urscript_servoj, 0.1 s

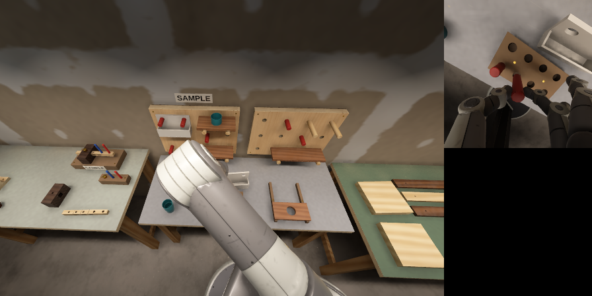R joints -80 55 -30 111 48 33 34, 346 398 151, 1 1 -100, 83 -56 1, 17, tips 0 -22 175, 30 102 173, 0 19 178, -30 102 173. Torso joints 950. Base. Head 28 50. Camera 8 193 1045, 57 30 -77, 47 -88 0
servoj([-1.4010, 0.9621, -0.5250, 1.9437, 0.8452, 0.5806, 0.5982])
rq_move(226)
set_thumb([0.000, -0.022, 0.175])
set_index([0.030, 0.102, 0.173])
set_middle([0.000, 0.019, 0.178])
set_ring([-0.030, 0.102, 0.173])
set_torso([0.950])
set_base([0.000, 0.000, 0.0000])
set_head([0.4885, 0.8739])

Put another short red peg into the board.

servoj([-1.4441, 0.8854, -0.5871, 2.0011, 0.8099, 0.5351, 0.6102])
rq_move(250)
set_thumb([0.000, 0.005, 0.161])
set_index([0.030, 0.097, 0.175])
set_middle([0.000, -0.025, 0.152])
set_ring([-0.030, 0.098, 0.175])
set_base([0.000, 0.000, -0.0001])
